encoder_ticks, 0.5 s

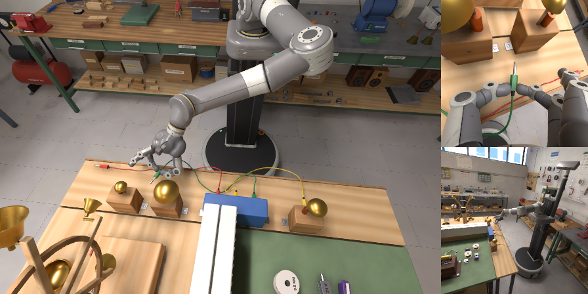R joints -26 86 -66 112 118 52 -14, 603 -330 59, 43 -40 -81, -37 -90 25, 8, tips 0 -18 158, 30 95 176, 0 13 160, -30 99 175. Torso joints 908. Base. Camera 999 -61 760, -60 -6 -80, -8 100 -1
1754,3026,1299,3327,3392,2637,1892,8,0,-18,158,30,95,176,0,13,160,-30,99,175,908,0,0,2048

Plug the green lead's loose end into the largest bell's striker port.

1665,3080,1272,3396,3451,2773,1620,0,0,-6,151,30,95,176,0,-7,148,-30,99,175,908,0,0,2048
